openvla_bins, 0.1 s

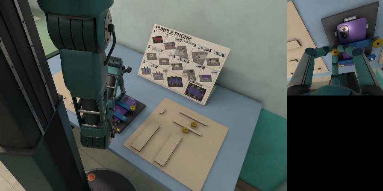R -140 6 958, -5 72 69, 20 68 -70, 17, tips 0 -16 151, 14 8 152, -17 10 152. Base. Camera 719, 6 -73 -68

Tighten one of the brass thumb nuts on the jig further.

128 128 128 128 128 128 9 128 110 138 151 141 145 104 141 146 128 128 128
